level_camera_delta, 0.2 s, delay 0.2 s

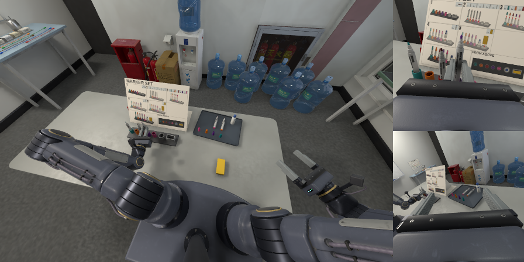R 354 471 192, -48 11 87, 86 24 45, 110. L -318 662 461, -1 5 100, 100 0 1, 14. Base. Head 14 56. Camera 759, 0 83 56, 100 0 0

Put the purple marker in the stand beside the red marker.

R500500500500500500500 L500510500500500500486 B500500500 E499500
